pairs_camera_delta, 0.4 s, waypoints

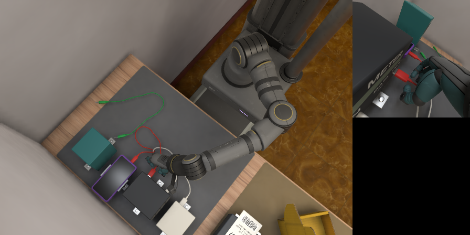R -72 181 1113, -19 49 85, -76 -62 19, 12, tips 14 22 91, 14 56 92, 5 36 62. Base. Camera 1158, 1 -30 -96

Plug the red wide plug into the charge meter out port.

position x=-1 y=-1 z=+5 grip=-8 thumb thumb_x=+0 thumb_y=+5 thumb_z=+0 index index_x=+1 index_y=-7 index_z=+0 middle middle_x=+0 middle_y=+0 middle_z=+0
